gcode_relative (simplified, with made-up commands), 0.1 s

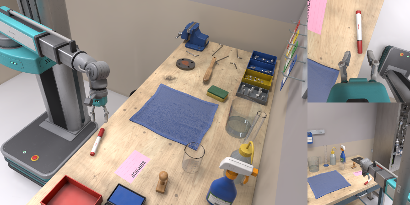R 227 671 80, 34 20 -92, 33 -94 -9, 40. Camera 752 1133 767, -69 -31 -65, -45 89 7

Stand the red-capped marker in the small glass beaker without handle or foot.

G91 G1 X0.4 Y0.7 Z-10.6
